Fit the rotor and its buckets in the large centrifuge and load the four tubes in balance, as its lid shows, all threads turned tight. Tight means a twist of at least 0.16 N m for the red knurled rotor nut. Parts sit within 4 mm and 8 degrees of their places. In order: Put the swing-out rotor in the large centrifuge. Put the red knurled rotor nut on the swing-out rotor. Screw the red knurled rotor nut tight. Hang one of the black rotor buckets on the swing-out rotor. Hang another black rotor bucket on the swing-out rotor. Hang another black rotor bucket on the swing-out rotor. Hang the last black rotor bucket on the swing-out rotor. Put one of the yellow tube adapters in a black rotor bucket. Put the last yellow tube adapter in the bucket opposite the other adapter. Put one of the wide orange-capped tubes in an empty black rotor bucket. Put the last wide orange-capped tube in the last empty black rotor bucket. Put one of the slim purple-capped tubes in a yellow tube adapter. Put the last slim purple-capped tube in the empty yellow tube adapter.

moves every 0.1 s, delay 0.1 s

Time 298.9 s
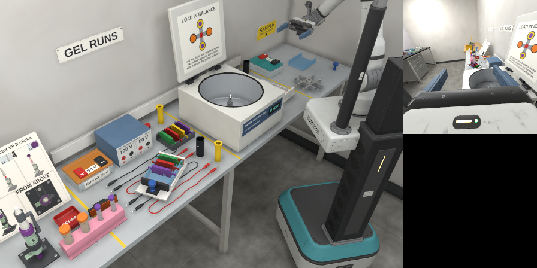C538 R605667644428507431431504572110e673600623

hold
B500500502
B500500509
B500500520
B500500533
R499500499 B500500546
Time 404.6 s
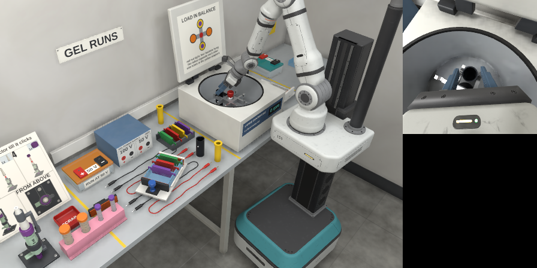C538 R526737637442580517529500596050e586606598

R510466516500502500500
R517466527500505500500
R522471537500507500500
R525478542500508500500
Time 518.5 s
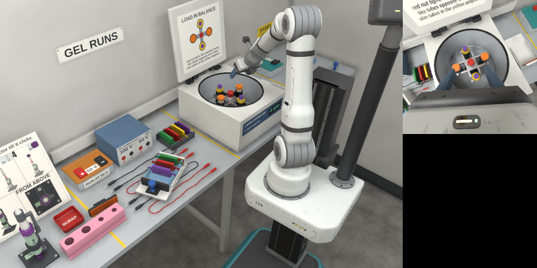C538 R547700611472580553589500546070e575599506

hold
hold
hold
hold
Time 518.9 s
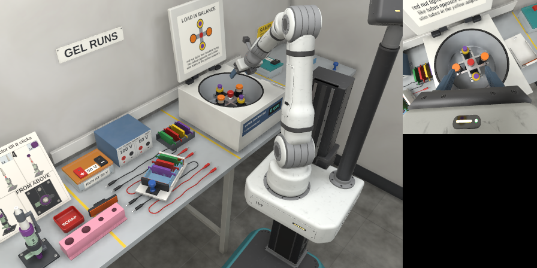C538 R547700611472580553589500546070e575599506

done
